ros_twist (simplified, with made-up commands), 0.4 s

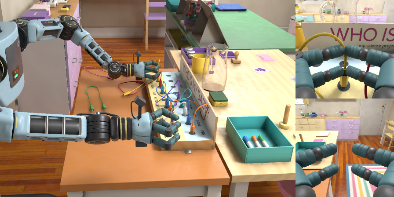R 641 -459 226, 100 0 0, 0 -100 0, 19, tips 19 -18 109, 19 18 109, -19 18 109, -19 -18 109. L 692 311 99, 100 0 0, 0 -100 0, 0, tips 19 7 109, 19 -7 109, -19 -9 107, -19 9 108. Base. Camera 461 -1283 696, 10 90 -42, 100 -9 2

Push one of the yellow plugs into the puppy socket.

right_twist: {linear: {x: 0.000, y: -0.001, z: -0.001}, angular: {x: 0.00, y: 0.00, z: 0.00}}
right_gripper: {position: 0.019}
right_thumb: {thumb_x: 0.000, thumb_y: 0.000, thumb_z: 0.000}
right_index: {index_x: 0.000, index_y: 0.000, index_z: 0.000}
right_middle: {middle_x: 0.000, middle_y: 0.000, middle_z: 0.000}
right_ring: {ring_x: 0.000, ring_y: 0.000, ring_z: 0.000}
left_twist: {linear: {x: 0.000, y: -0.001, z: -0.018}, angular: {x: 0.00, y: 0.00, z: 0.00}}
left_gripper: {position: 0.000}
left_thumb: {thumb_x: 0.000, thumb_y: -0.003, thumb_z: -0.002}
left_index: {index_x: 0.000, index_y: 0.005, index_z: -0.005}
left_middle: {middle_x: 0.000, middle_y: 0.006, middle_z: -0.005}
left_ring: {ring_x: 0.000, ring_y: -0.005, ring_z: -0.005}
cmd_vel: {linear: {x: 0.000, y: 0.000}, angular: {z: 0.000}}
